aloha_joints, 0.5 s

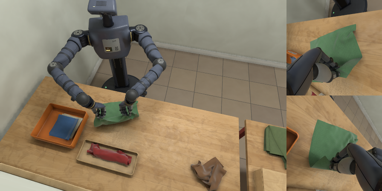R joints 95 26 -95 67 111 -80 -114, 632 -121 125, 49 0 -87, -74 52 -42, 0, tips 15 43 125, 20 54 127, 4 52 127, -13 47 122, -28 49 109. L joints 86 20 -82 66 99 -87 -112, 623 82 104, 47 0 -88, 78 46 42, 0, tips 15 -35 126, 23 -50 125, 3 -49 127, -12 -45 120, -28 -49 109. Torso joints 615. Base. Camera 1190 128 1219, -53 5 -85, 11 99 -1
[1.509, 0.353, -1.429, 1.145, 1.734, -1.525, -1.950, 0.00, 0.015, -0.035, 0.126, 0.023, -0.050, 0.125, 0.003, -0.049, 0.127, -0.012, -0.045, 0.120, -0.028, -0.049, 0.109, 1.664, 0.450, -1.652, 1.169, 1.945, -1.404, -1.985, 0.00, 0.015, 0.043, 0.125, 0.020, 0.054, 0.127, 0.004, 0.052, 0.127, -0.013, 0.047, 0.122, -0.028, 0.049, 0.109, 0.615, 0.000, 0.000, 0.000]

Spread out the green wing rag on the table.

[1.513, 0.363, -1.451, 1.233, 1.729, -1.602, -1.986, 0.00, 0.017, -0.055, 0.119, 0.020, -0.039, 0.121, 0.004, -0.043, 0.124, -0.012, -0.045, 0.120, -0.028, -0.049, 0.109, 1.678, 0.493, -1.664, 1.339, 1.932, -1.464, -1.979, 0.00, 0.017, 0.064, 0.118, 0.020, 0.041, 0.122, 0.004, 0.045, 0.123, -0.013, 0.048, 0.122, -0.028, 0.049, 0.109, 0.616, 0.000, 0.000, 0.000]
